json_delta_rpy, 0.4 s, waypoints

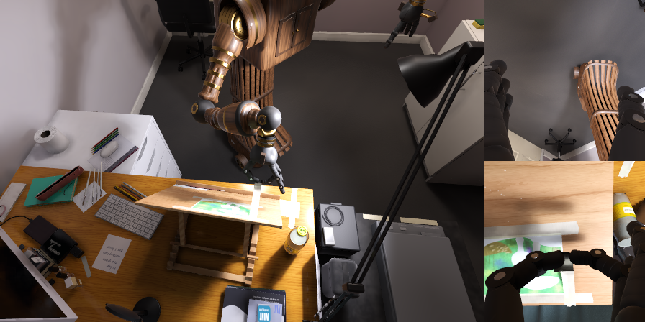R 542 -527 968, 35 -45 -82, 77 64 -3, 4, tips 0 -9 128, 23 78 145, 0 13 130, -23 84 143. L 435 370 1085, 0 0 -100, 0 -100 0, 126, tips 0 76 145, 23 -74 147, 0 -74 147, -23 -74 147. Camera 819 -799 1752, -42 31 -85, 63 78 -3

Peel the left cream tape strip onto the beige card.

{"right": {"position": {"x": -15.2, "y": 16.0, "z": 36.4}, "rotation": {"roll": 0.0, "pitch": -0.5, "yaw": 0.3}, "grip": 0.00, "thumb": {"thumb_x": 0.0, "thumb_y": 3.0, "thumb_z": -0.8}, "index": {"index_x": 0.0, "index_y": 1.4, "index_z": -1.1}, "middle": {"middle_x": 0.0, "middle_y": -4.2, "middle_z": -1.8}, "ring": {"ring_x": 0.0, "ring_y": 0.4, "ring_z": -0.5}}, "left": {"position": {"x": 0.3, "y": 0.1, "z": -0.2}}}
